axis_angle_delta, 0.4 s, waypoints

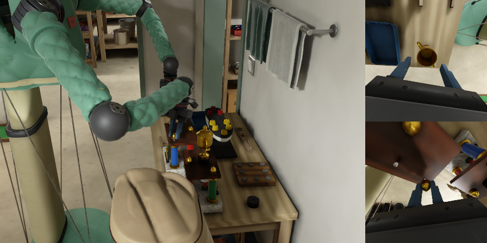R 571 -254 200, -20 -24 -95, 77 -64 0, 22. L 564 217 141, 0 0 -100, -100 7 0, 74. Base. Camera 549 -1619 980, 4 88 -46, 100 -4 0

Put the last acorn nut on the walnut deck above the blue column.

right position: -0.1 0.1 -1.0; gripper: 0.0
left position: 0.0 0.0 0.0
